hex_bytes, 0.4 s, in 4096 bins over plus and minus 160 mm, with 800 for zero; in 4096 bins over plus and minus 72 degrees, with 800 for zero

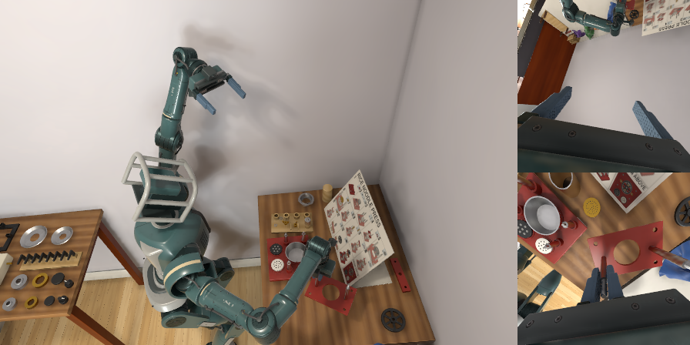R 94 1227 585, -1 100 0, 88 1 -48, 13. L -158 616 866, 63 39 -68, 70 10 70, 110. Base. Camera 2212, -8 73 67, 99 10 0

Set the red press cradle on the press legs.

A4F5987A07F68059BCFFF800800800800800800000800800800
